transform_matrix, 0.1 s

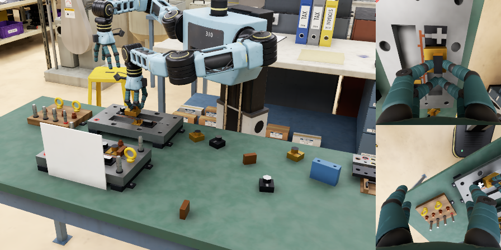R 303 -421 217, 0 0 -100, 0 100 0, 112, tips 19 -66 131, 19 66 131, -19 66 131, -19 -66 131. L 303 -188 92, -5 -3 -100, -86 -51 5, 9, tips 19 12 130, 19 -13 131, -19 -5 127, -19 5 127. Base. Camera 1051 1060 717, -56 -70 -44, -78 62 1
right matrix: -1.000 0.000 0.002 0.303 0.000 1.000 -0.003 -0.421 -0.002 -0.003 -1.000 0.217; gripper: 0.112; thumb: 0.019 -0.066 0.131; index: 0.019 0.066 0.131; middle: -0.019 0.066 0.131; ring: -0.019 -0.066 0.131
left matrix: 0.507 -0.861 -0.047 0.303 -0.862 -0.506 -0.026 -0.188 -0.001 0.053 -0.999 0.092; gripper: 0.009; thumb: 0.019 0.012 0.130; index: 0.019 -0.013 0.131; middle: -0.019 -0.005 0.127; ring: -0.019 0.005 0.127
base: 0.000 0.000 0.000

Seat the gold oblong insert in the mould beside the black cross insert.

right matrix: -1.000 0.000 0.002 0.303 0.000 1.000 -0.004 -0.421 -0.002 -0.004 -1.000 0.217
left matrix: 0.506 -0.862 -0.029 0.305 -0.862 -0.506 -0.030 -0.189 0.011 0.040 -0.999 0.090; gripper: 0.000; thumb: 0.019 -0.008 0.120; index: 0.019 0.022 0.107; middle: -0.019 0.019 0.111; ring: -0.019 -0.019 0.111
